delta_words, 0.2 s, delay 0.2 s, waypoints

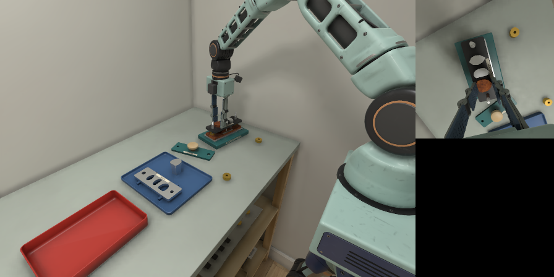R 52 426 846, 1 100 -1, 66 -1 -75, 38. Base. Camera 514, 1 52 86, 100 -1 0

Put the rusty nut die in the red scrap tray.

R up 40 tipaway 0 close 7 B500500500
